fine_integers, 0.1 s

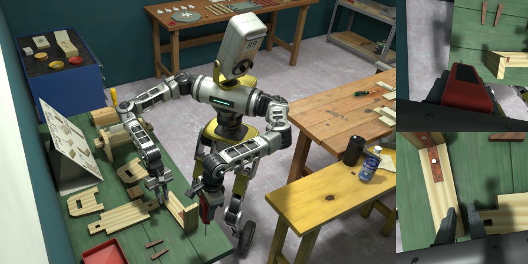R 500 -78 887, 16 29 -95, 88 -47 0, 20. L 597 162 1055, 6 -6 -100, -65 -76 1, 42. Base. Camera 1275 452 1988, -70 -34 -63, -45 90 1
50019,-7834,88746,-25259,-15089,-4247,2026,59657,16160,105471,29126,-10716,1264,4186,0,0,0

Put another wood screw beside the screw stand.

50941,-2330,89149,-25402,-15040,-4227,2026,59626,16129,105613,29119,-10716,1275,3178,-11,-2,1
